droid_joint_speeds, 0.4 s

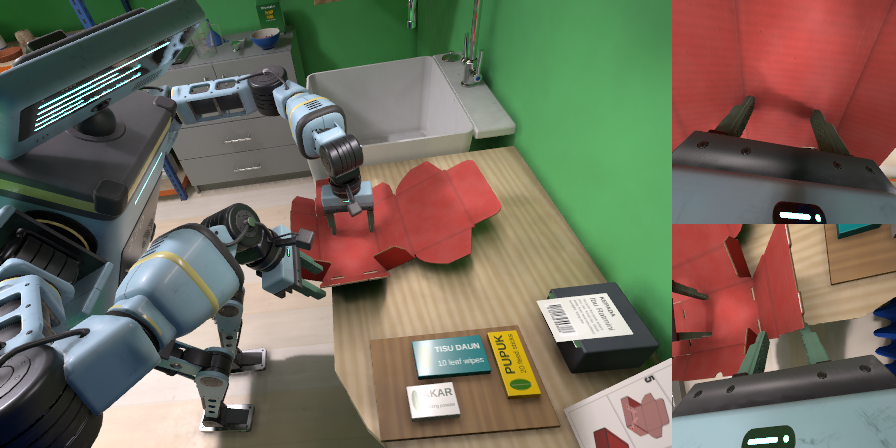R joints 148 53 -116 131 71 -62 80, 497 -197 898, 48 14 -87, 8 -99 -12, 44. L joints 123 10 -98 74 93 -82 -29, 568 15 815, 0 0 -100, -100 6 0, 79. Torso joints 328. Base. Camera 597 -631 1460, -7 72 -69, 99 -3 -14

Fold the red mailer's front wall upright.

[-0.01, 0.29, -0.11, 0.20, -0.12, 0.27, -0.06, 0.60, 0.02, 0.01, 0.00, 0.01, 0.00, 0.00, 0.00, 0.28, 0.001, 0.000, -0.001, -0.001]
